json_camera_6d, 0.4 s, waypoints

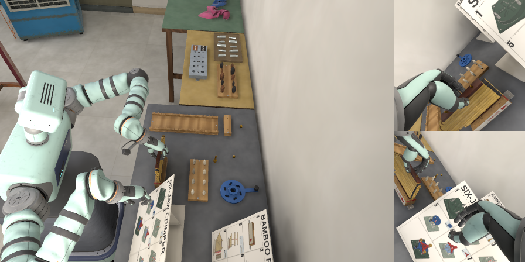R -195 231 859, -5 62 78, 97 -14 17, 19, tips 12 24 104, 18 55 105, 3 56 105. L -155 105 1056, -3 62 79, -100 -4 -1, 10, tips 12 -28 105, 18 -51 105, 3 -51 105. Base. Camera 1063, 5 -62 -78
{"right": {"position": [-0.195, 0.231, 0.859], "rotation": [-0.220, -0.769, 0.600, 0.974, -0.145, 0.172], "gripper": 0.019, "thumb": [0.012, 0.024, 0.104], "index": [0.018, 0.055, 0.105], "middle": [0.003, 0.056, 0.105]}, "left": {"position": [-0.155, 0.105, 1.056], "rotation": [-0.025, 0.786, -0.618, -0.999, -0.040, -0.011], "gripper": 0.010, "thumb": [0.012, -0.028, 0.105], "index": [0.018, -0.051, 0.105], "middle": [0.003, -0.051, 0.105]}, "base": [0.000, 0.000, 0.000]}

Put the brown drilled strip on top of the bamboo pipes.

{"right": {"position": [-0.195, 0.231, 0.859], "rotation": [-0.220, -0.769, 0.601, 0.974, -0.145, 0.172], "gripper": 0.019, "thumb": [0.012, 0.024, 0.104], "index": [0.018, 0.055, 0.105], "middle": [0.003, 0.055, 0.105]}, "left": {"position": [-0.155, 0.105, 1.055], "rotation": [-0.025, 0.786, -0.618, -0.999, -0.040, -0.011], "gripper": 0.008, "thumb": [0.013, -0.029, 0.105], "index": [0.018, -0.050, 0.105], "middle": [0.003, -0.051, 0.105]}, "base": [0.000, 0.000, 0.000]}
